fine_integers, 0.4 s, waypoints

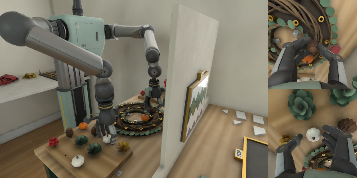R 505 -295 35, 0 0 -100, -94 34 0, 57, tips 0 -37 145, 23 37 146, 0 37 147, -23 36 146. L 578 24 52, 0 -1 -100, 100 0 0, 30, tips 0 22 145, 23 -12 145, 0 -25 148, -23 -11 145. Base. Camera 893 -709 470, -49 80 -34, 85 52 0
50472,-29499,3545,-17973,25720,-39,5672,0,-3750,14496,2303,3670,14632,0,3692,14654,-2303,3626,14627,57830,2402,5163,22117,22202,-136,2977,0,2211,14513,2303,-1239,14475,0,-2536,14751,-2303,-1141,14467,0,0,0

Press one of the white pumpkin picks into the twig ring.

50438,-29493,3574,-17970,25718,-32,4530,0,-3050,14496,2303,2970,14632,0,2992,14654,-2303,2926,14627,57785,2377,3596,22112,22196,-136,1447,0,1009,14112,2303,-1018,14480,0,-564,14132,-2303,-1012,14443,-1,2,-2
